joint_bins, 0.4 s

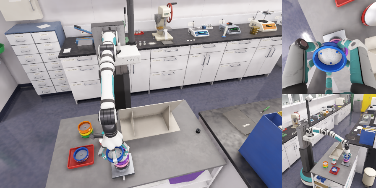R joints 6 77 34 0 63 -113, 828 -80 187, 10 -1 -100, -29 96 -4, 83, tips 0 -47 146, 47 -14 146, 30 41 146, -29 40 146, -46 -14 146. Torso joints 836. Base. Camera 1287 -45 943, -75 17 -64, 23 97 -1

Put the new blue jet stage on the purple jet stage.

128 121 142 132 122 85 109 128 128 128 128 128 128 128 128 128 128 128 128 128 128 128 128 128 128 128
